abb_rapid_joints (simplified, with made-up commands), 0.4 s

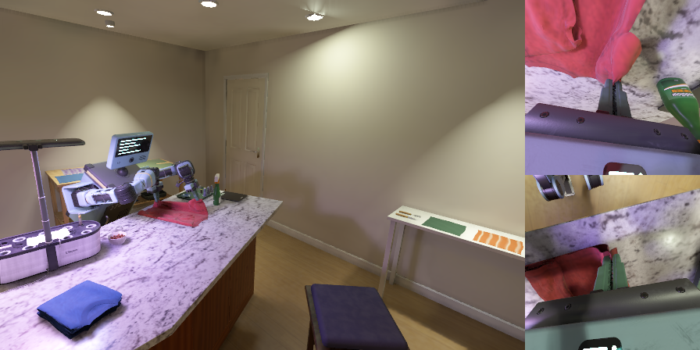R joints 135 1 -77 107 -78 92 -72, 340 93 55, 1 13 -99, 0 99 13, 4. L joints 143 17 -93 72 86 -96 63, 651 123 105, 33 17 -93, -20 97 11, 3. Torso joints 311. Base. Camera 1607 -1334 727, -32 92 -25, 94 34 5
T_ROB_R: MoveAbsJ [134.6,1.4,-77.3,107.2,-77.8,91.6,-71.8], v10, fine, tool0;
T_ROB_R: g_MoveTo 3.7;
T_ROB_L: MoveAbsJ [143.0,16.9,-92.9,71.6,85.6,-95.6,63.1], v10, fine, tool0;
T_ROB_L: g_MoveTo 2.9;
Set_torso [311.5];
Set_base [0.0,0.0,0.0];

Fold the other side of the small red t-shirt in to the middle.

T_ROB_R: MoveAbsJ [132.8,6.6,-75.1,112.7,-79.5,88.4,-71.3], v60, fine, tool0;
T_ROB_R: g_MoveTo 3.0;
T_ROB_L: MoveAbsJ [143.5,11.1,-92.1,67.7,84.8,-96.0,52.4], v150, fine, tool0;
T_ROB_L: g_MoveTo 0.0;
Set_base [-0.1,-0.1,0.0];
